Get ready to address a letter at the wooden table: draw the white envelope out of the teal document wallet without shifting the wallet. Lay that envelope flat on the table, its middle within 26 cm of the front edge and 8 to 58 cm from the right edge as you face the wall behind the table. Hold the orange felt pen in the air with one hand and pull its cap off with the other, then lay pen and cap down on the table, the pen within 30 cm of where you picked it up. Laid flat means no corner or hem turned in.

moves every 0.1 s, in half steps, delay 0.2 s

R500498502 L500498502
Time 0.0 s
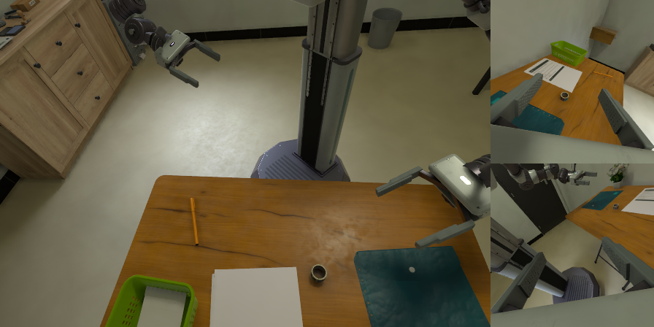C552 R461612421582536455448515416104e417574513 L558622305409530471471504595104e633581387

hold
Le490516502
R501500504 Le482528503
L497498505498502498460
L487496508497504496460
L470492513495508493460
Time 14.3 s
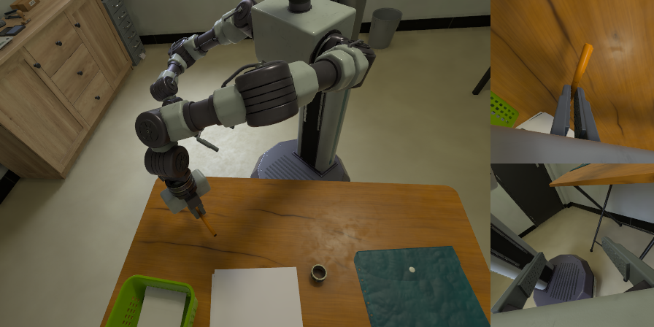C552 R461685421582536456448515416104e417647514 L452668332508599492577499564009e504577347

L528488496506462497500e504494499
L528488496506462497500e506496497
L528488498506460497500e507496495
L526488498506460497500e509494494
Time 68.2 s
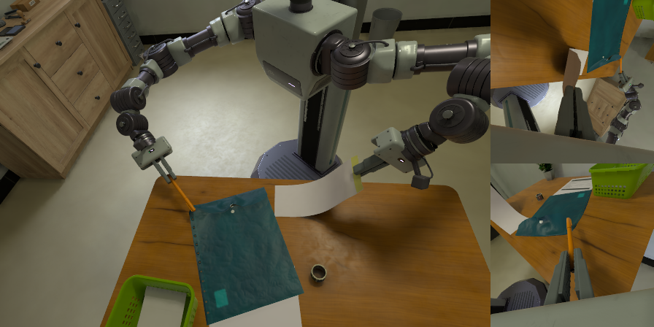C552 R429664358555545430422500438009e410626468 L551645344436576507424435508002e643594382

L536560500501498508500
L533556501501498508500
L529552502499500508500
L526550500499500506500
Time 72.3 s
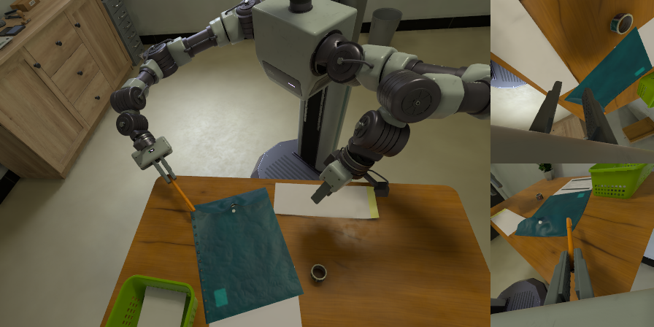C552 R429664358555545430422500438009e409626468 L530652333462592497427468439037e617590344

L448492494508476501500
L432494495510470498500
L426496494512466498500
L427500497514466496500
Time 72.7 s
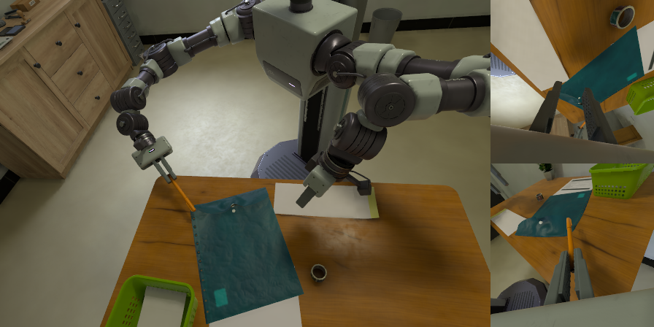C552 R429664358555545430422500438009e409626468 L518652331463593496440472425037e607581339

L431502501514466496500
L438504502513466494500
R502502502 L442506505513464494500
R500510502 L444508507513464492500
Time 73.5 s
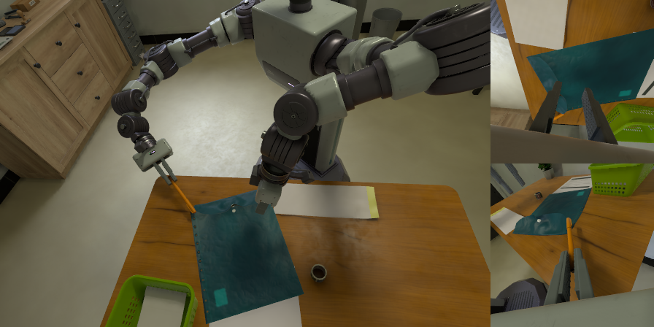C552 R429667357555545430422500438009e410627468 L492655331475597498483494402037e568558337

R502512500 L451512510513466490500e428532483
L451516512515468490500e425530488
R500500502 L455524511513470490500
L459532513511474490500
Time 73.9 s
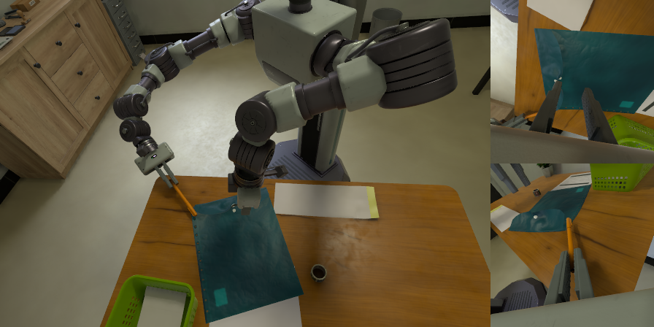C552 R429671357556545430422500438009e410629467 L481658333483599503508504400037e553561334

L469534511507482493500
L481526507504488497500
L490516504502494500500
L498504502
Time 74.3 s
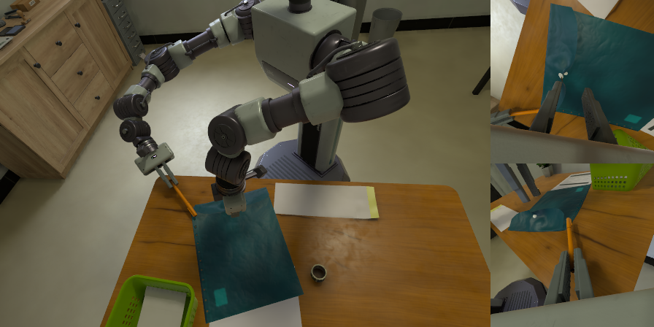C552 R428671357555545430422500438009e410629467 L474665335489599508525510404037e539565334

hold
hold
hold
R495498509 L502504510500500500484
R489496518498500498500 L499510518500502500500
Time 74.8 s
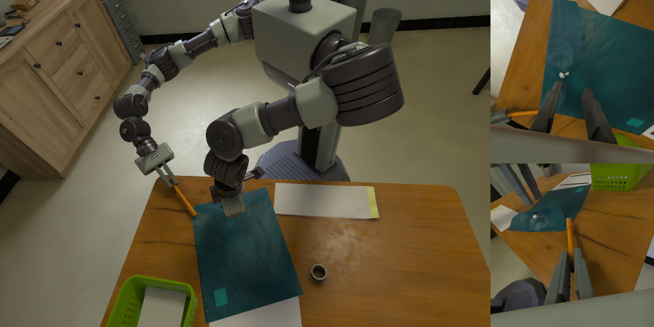C552 R429671357555545430422500438009e410629467 L473666335489599508526511404037e538567334

R475492534495500497500 L498518527
R467484546493500495500 L498524527498504500500
R469464545491500493500 L501526518
R477448534491500493500 L501526508
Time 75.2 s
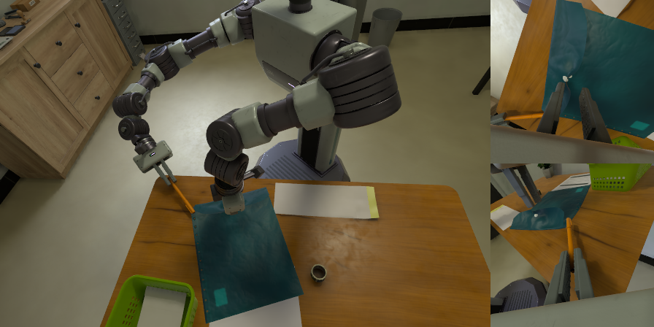C552 R426670360556544430422500438009e410629470 L473668338489599508526511404023e537567333

R487452520493500493500 L502522502
R496468511495498495500 L502520500500500500490
R499484506 L501512504
L497506509500500500481e493514495
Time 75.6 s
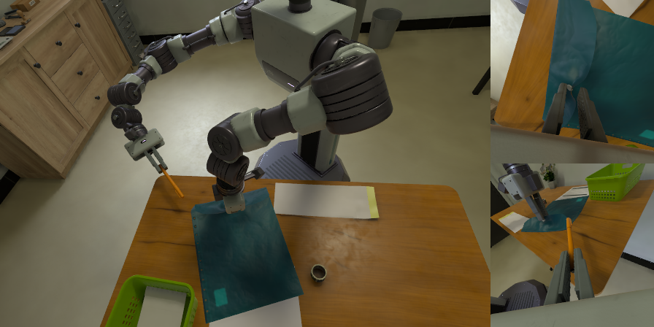C552 R420663367557538427421500438009e408627478 L472673340489599508524510404021e534570333

R502498502 L498500512
L500502512
L499500508
hold
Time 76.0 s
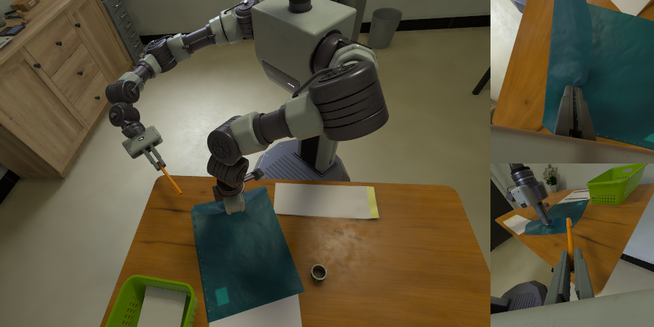C552 R420660368558536427422500438009e408627478 L472676342489599508524510404002e534572332

hold
L502498502
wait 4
R504498501
hold
hold
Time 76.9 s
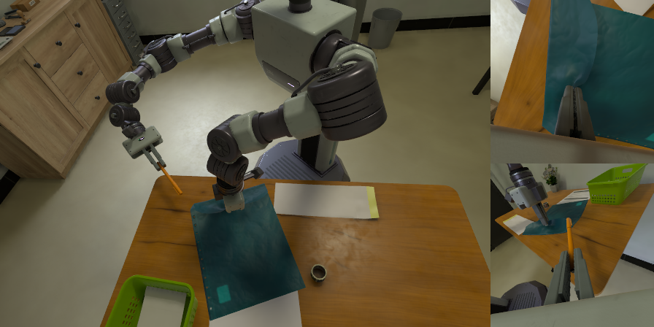C552 R420660368558536427422500438009e408627478 L472676342489599508524510404002e533572332

hold
L503492495
L504486487
L506474477
L509468468
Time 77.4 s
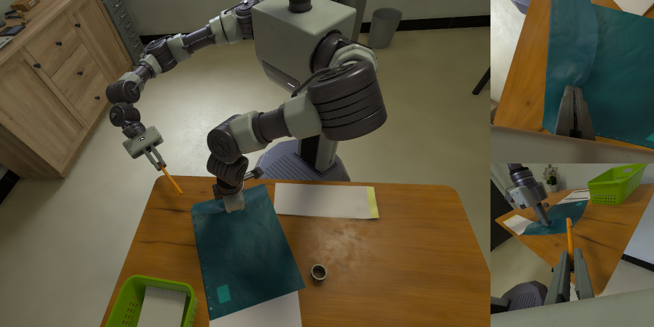C552 R420660368558536427422500438009e408627478 L472676342489599508524510404002e533572332

L508462464
L508462464
L508462464
L510464464
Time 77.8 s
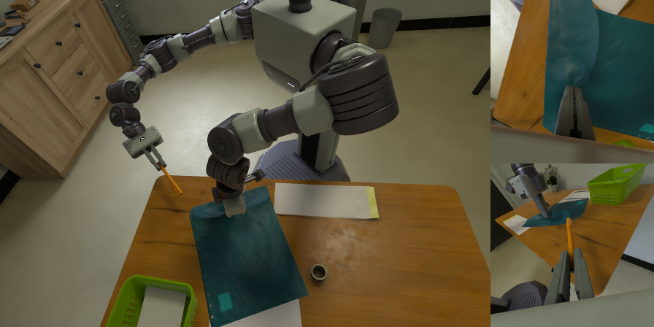C552 R420660368558536427422500438009e408627478 L473671337489599508524510404002e537569332

L510464464
L512464464
L512462462
L514462461500502500500
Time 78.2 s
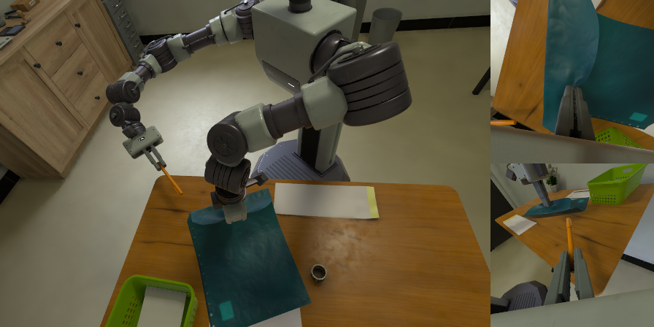C552 R420660368558536427422500438009e408627478 L475663329489599508524511404002e540566333

L516464459
L518466459500502500500
L518464459500504500500
L520464460
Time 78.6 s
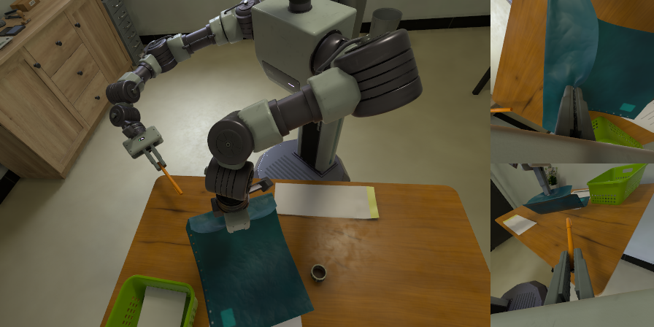C552 R420660368558536427422500438009e408627478 L478655320489599508523511403002e543563334

L520466460498504500500
L518466461
L513474470
L509482480500502498500
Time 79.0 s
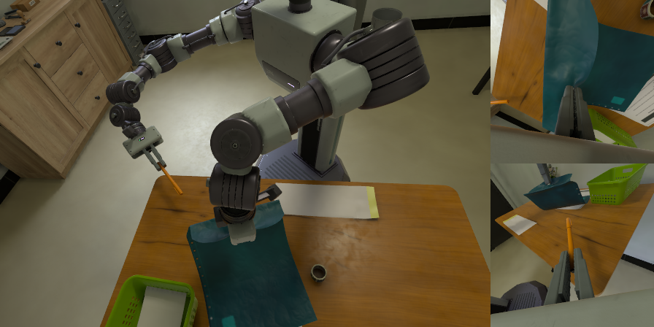C552 R420660368558536427422500438009e408627478 L481648311489599509521511403002e544560336

hold
L504496499
hold
hold
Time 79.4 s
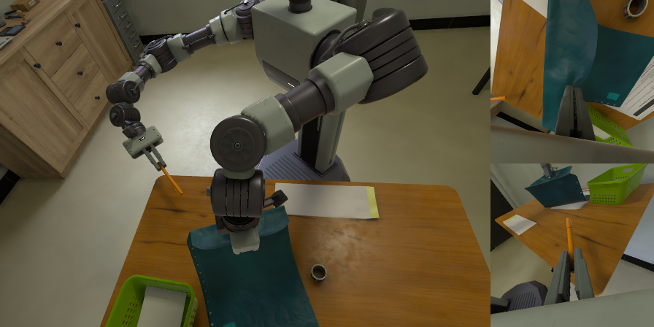C552 R420660368558536427422500438009e408627478 L483644306490599509519511402002e542559337

hold
hold
L501498496498500500500
L506498485494500499500e489510496
L509500470489500498500e485514494
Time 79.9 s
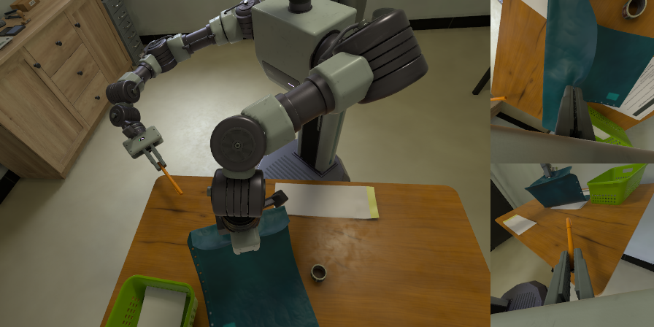C552 R420660368558536427422500438009e408627478 L483644306490599509520510402002e543559337

L512500458485500496500e483518493
L514500449481502495500e478518491
L514498445481502493500e479520493
L516498445481500493500e477520494
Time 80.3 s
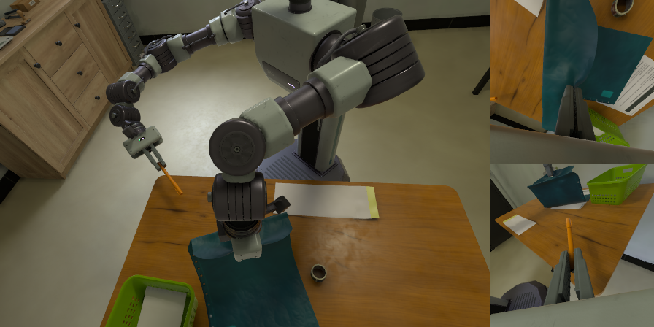C552 R420660368558536427422500438009e408627478 L485644300491600502520504402002e542561336

L516498445481500493500e479520493
L514498447481502495500e483520493
L513498451481502495500e483518495
L510498464485500496500e485516496
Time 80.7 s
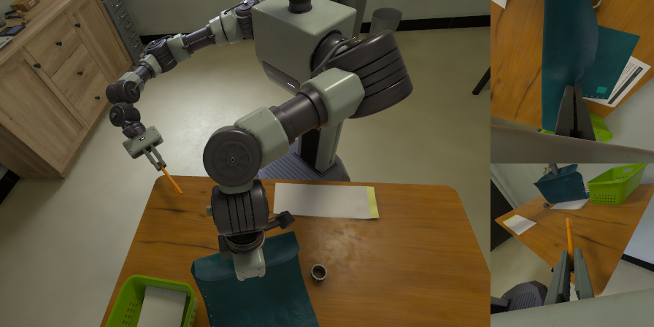C552 R420660368558536427422500438009e408627478 L487644290495599491519492402002e539564335

L506496477489500498500e486510498
R500498502 Le488508498
L502498500
hold
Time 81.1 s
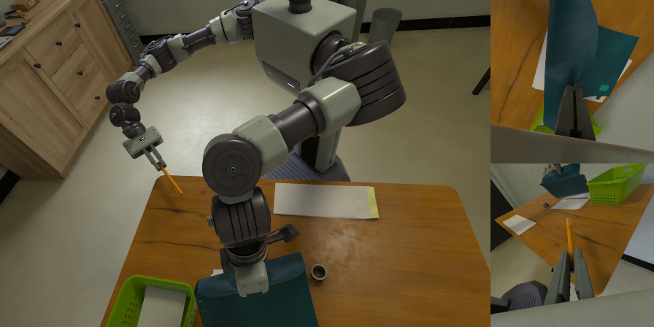C552 R420660368558536427422500438009e408627478 L489644280498598479518480404002e538566334

hold
hold
hold
hold
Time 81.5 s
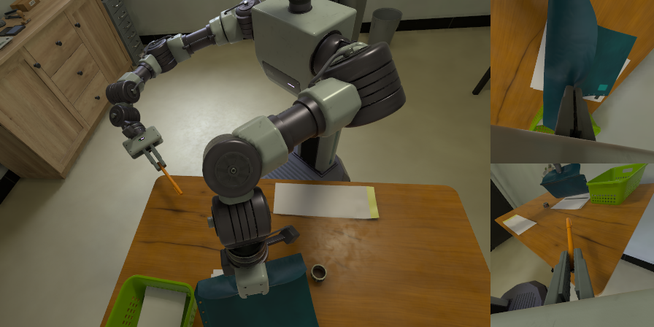C552 R420660368558536427422500438009e408627478 L489644279499598479518479404002e538567334

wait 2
R502494502 L503494504
R502482502e503490493 L503482504e492486501
R502464502e501472494 L503464504e490470502
R503450504e501458496 L500448502e486460504
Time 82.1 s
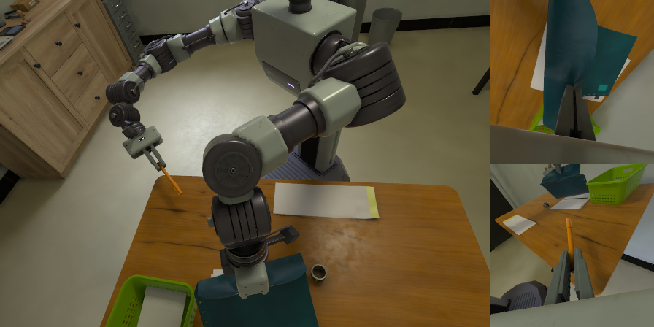C552 R420660367558536427422500438009e408627478 L489644280499598479518479404002e538566334

R501450504e499456496 L502448502e486462502
R500456502e501460494 L501454504e488464502
R502466502e501464494 L501464504e490468500
R502462502e501464494 L500464502e490468500
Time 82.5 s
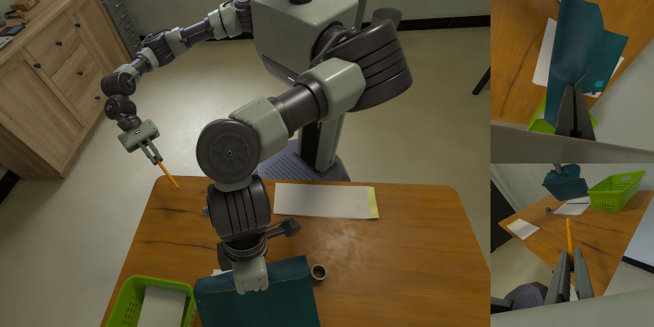C552 R420651368558536427422500438009e407620479 L490635279498598479518479404002e538559334

R500462502e501464494 L500464502e490466500
R500460502e501462494 L503460504e490466500
R502468502e501466494 L503466504e491470497
R502482502e503476493 L501482504e493480495
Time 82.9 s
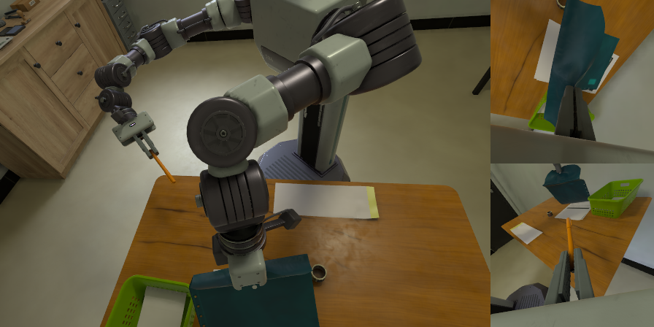C552 R420645368558536427422500438009e407612478 L489628279499598479518479404002e537551334

Le491494495
hold
L502498502
hold
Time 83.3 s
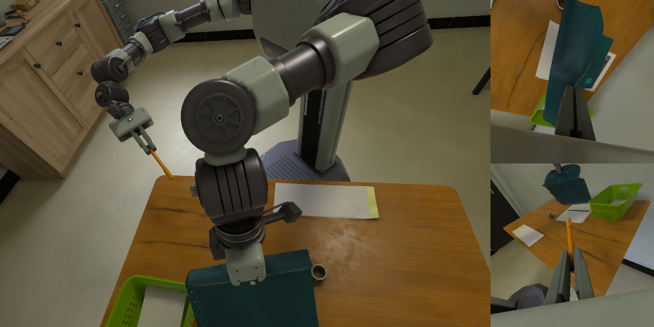C552 R420640367558536427422500438009e408607478 L489623280498598479517479404002e538546334

hold
hold
hold
hold
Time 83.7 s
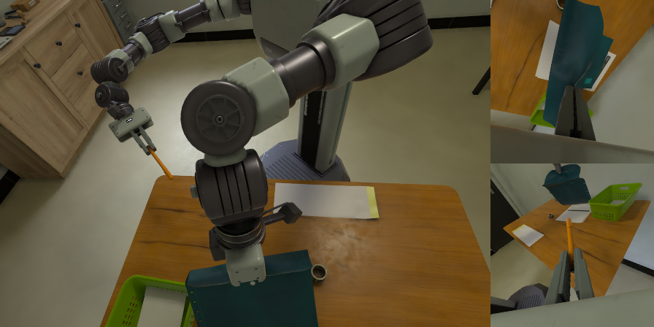C552 R420640367558536427422500438009e408607478 L489624280498598479518479404002e538546334

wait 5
L512498502
L525498502498502498500
L546498499498504498500
R503496504 L564496498500504498500
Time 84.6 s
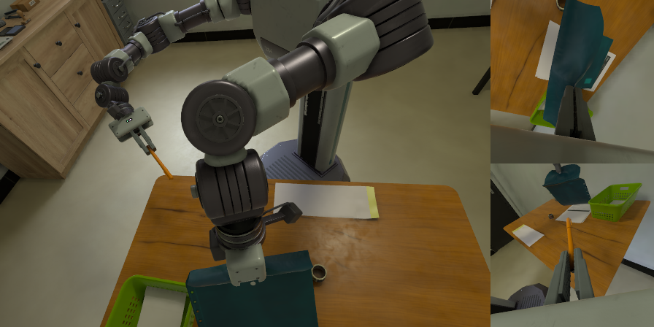C552 R420640367558536427422500438009e408607478 L490624280499598479517479404002e539546333

L579496498500504498500e558490497
L581498497499506496500e561488500
L583498497497506496500e561492500
L581498497497506496500e561500498
